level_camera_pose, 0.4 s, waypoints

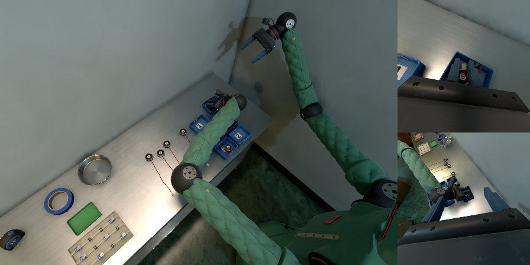R 284 715 863, -73 59 -35, -44 -1 90, 90. L 122 1004 780, -63 64 44, 57 0 82, 19. Camera 1041, 5 86 50, 100 -6 0
R571679466427559465456499590090 L531751445437564544557500582019

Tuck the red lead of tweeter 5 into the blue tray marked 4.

L532750444437564544557500582019
